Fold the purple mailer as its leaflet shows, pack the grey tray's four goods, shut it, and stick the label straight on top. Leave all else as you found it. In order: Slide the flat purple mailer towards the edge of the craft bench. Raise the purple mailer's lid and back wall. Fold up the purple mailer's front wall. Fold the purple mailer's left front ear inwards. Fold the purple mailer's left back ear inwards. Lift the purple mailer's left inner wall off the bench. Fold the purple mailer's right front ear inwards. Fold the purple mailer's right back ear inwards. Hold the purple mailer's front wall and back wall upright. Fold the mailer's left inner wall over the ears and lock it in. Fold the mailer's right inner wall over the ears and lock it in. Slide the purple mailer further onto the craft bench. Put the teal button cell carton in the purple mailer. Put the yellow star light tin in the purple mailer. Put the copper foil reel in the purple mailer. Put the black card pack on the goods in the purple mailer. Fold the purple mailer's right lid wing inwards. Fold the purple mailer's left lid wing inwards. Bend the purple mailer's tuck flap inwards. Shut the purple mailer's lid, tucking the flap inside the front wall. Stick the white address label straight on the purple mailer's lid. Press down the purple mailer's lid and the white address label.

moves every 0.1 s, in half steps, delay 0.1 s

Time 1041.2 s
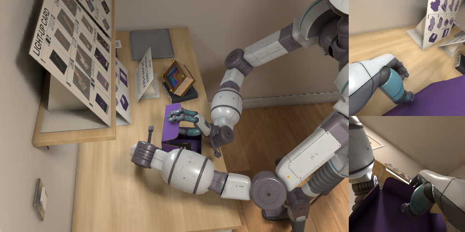C545 R499766499401498490502400500040t521533653i530598654m506590654e584774614 L481803495554567551584457468052t522478654i529406654m506406655e581762420

R503496500499504484500i500494501m500496501
R508490499500508470500t500499500i500492500m500495501
R514484495500510463500m500495501
R516480495498510462500i500498500m500496500e508512489
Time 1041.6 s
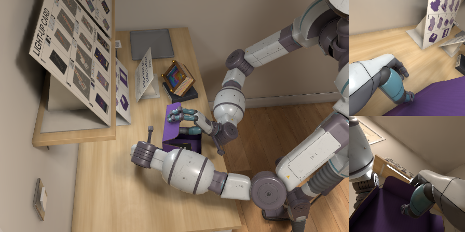C545 R500765499401511494489401500039t521531653i530593655m506588654e585775615 L481803495554567551584457468052t522478654i529406654m506406655e581762420

R516474495501508461500e500504493
R512466497504502461500i500499500m500498500e493494500
R512460497505494462500i500498500e487484511
R511458498507486463500i500497500e480474520
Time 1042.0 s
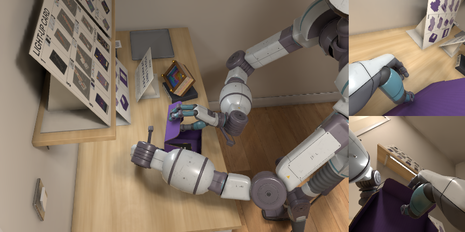C545 R503760499408538497462408500037t521531653i530592655m506585654e586776613 L481803495554567551584457468052t522478654i529406654m506406655e581762420

R510460500504486464500i500497500m500501500e477472515
R507466500503492462500i500497500e473474503
R507468498499496460500e471478486
R507470498498498459500i500497500e469480478
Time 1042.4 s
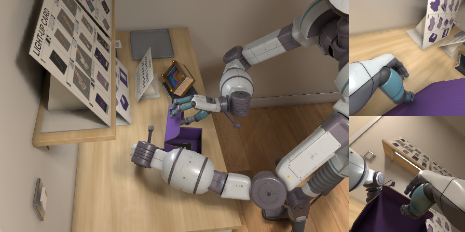C545 R505754498421561492439421494036t521531653i530588655m506585654e581771616 L481803495554567551584457468052t522478654i529406654m506406655e581762420

R503472500498500459500e467482474
R497472500497500460500e465480470
R487472501497500460500e462476467
R479474502498500459500e460472466 L500500500
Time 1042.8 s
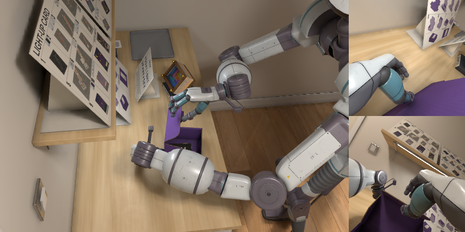C545 R506749498442581490419441496034t521531653i530585655m506586654e575767611 L482803495554567551584457468052t522478654i529406654m506406655e581762420

R470472503499500460500
R467474501499500460500
R466476502498500459500
R463480503498500459500
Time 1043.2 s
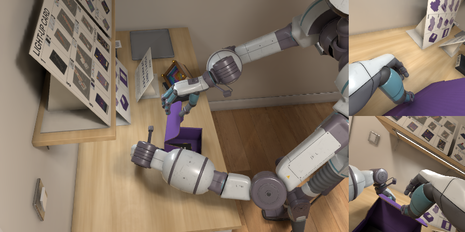C545 R502744498467594488406467496034t521531653i530585655m506586654e567762604 L482803495554567551584457468052t522478654i529406654m506406655e581762420

R459490502497500460500
R453502503498500462500
R453512503498500462500
R452514505498502462500e475474470
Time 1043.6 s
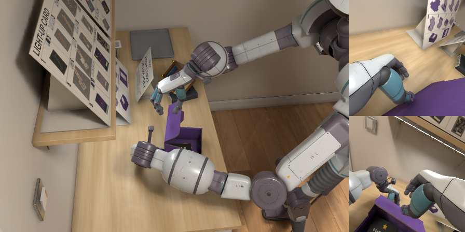C545 R494744499496599486400495496034t521531653i530585655m506586654e561757596 L482803495554567551584457468052t522478654i529406654m506406655e581762420

R462522502498500466500
R473530503497500470500
R487526501499500482500
hold
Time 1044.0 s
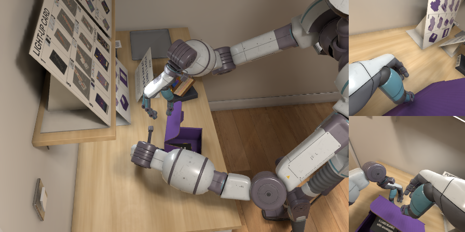C545 R489749499520597484402519496034t521531653i530585655m506586654e557753590 L481803495554567551584457468052t522478654i529406654m506406655e581762420

hold
R502500501
hold
hold
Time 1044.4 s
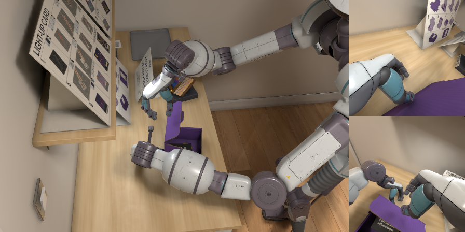C545 R489749499520597484402520497034t521531653i530585655m506586654e557753589 L482803495554567551584457468052t522478654i529406654m506406655e581762420

R499502502
R498502503
hold
hold
hold
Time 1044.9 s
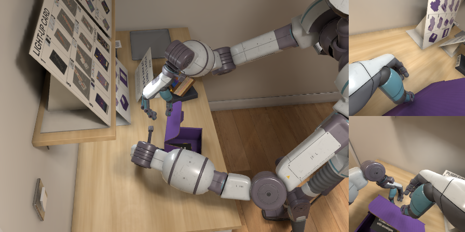C545 R488749500520597485402520497034t521531653i530585655m506586654e557753590 L482803495554567551584457468052t522478654i529406654m506406655e581762420

R518506499501500506500
R537512497501500513500
R550516497501500516500
R550514497499500514500
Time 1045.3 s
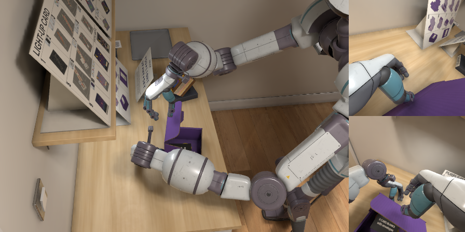C545 R491751499516598485401516497034t521531653i530585655m506586654e559756591 L481803495554567551584456468052t522478654i529406654m506406655e581762420

R548520495501500513500
R545528496502500511500
R542530496501500508500
R542532496500498507500
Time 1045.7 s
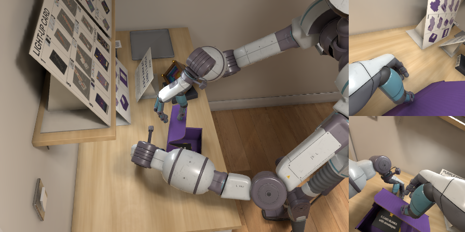C545 R501754499506599485400505497034t521531653i530585655m506586654e564762595 L482803495554567551584457468052t522478654i529406654m506406655e581762420

R537534497501498506500e525522520
R533542499502500504500e525522520
R526544499500500507500e527524520
R527546497500500510500e532528521
